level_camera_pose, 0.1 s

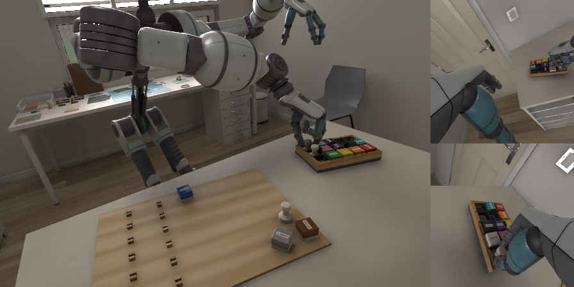R 260 371 704, 1 100 -2, 84 -1 -55, 9, tips 22 39 154, 23 80 155, 9 56 81. L 332 102 1063, 0 100 0, -70 0 71, 119, tips 22 14 152, 30 -130 154, 6 -130 154. Camera 425, -4 44 89, 100 10 0
R565593426501600498584499445009t500500500i500500500m500500500 L583525516500600500430500571119t500500500i500500500m500500500

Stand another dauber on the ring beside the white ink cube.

R565589426501600498584499445019t500492500i499507500m500499506
